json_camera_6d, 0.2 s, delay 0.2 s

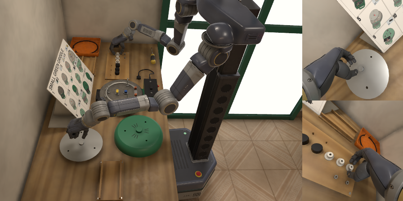R -230 -327 1854, -8 72 69, -100 -1 -10, 28, tips 15 25 124, 23 68 125, 6 68 126, -10 40 67, -22 39 60. L -329 162 1245, -8 72 69, 98 18 -7, 22, tips 15 -29 125, 24 -65 126, 6 -66 125, -10 -40 66, -22 -39 59. Base. Camera 1092, 8 -72 -69
{"right": {"position": [-0.230, -0.327, 1.854], "rotation": [0.061, 0.694, -0.718, -0.995, -0.014, -0.097], "gripper": 0.028, "thumb": [0.015, 0.025, 0.124], "index": [0.023, 0.068, 0.125], "middle": [0.006, 0.068, 0.126], "ring": [-0.010, 0.040, 0.067], "little": [-0.022, 0.039, 0.060]}, "left": {"position": [-0.329, 0.162, 1.245], "rotation": [0.177, -0.669, 0.722, 0.981, 0.180, -0.074], "gripper": 0.022, "thumb": [0.015, -0.029, 0.125], "index": [0.024, -0.065, 0.126], "middle": [0.006, -0.066, 0.125], "ring": [-0.010, -0.040, 0.066], "little": [-0.022, -0.039, 0.059]}, "base": [0.000, 0.000, 0.000]}

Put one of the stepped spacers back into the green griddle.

{"right": {"position": [-0.230, -0.327, 1.854], "rotation": [0.061, 0.694, -0.717, -0.995, -0.013, -0.097], "gripper": 0.029, "thumb": [0.015, 0.025, 0.124], "index": [0.023, 0.068, 0.125], "middle": [0.006, 0.068, 0.126], "ring": [-0.010, 0.040, 0.066], "little": [-0.021, 0.039, 0.060]}, "left": {"position": [-0.330, 0.161, 1.247], "rotation": [0.178, -0.667, 0.723, 0.981, 0.182, -0.074], "gripper": 0.022, "thumb": [0.015, -0.029, 0.124], "index": [0.024, -0.065, 0.125], "middle": [0.006, -0.066, 0.125], "ring": [-0.010, -0.040, 0.065], "little": [-0.021, -0.039, 0.059]}, "base": [0.000, 0.000, 0.000]}
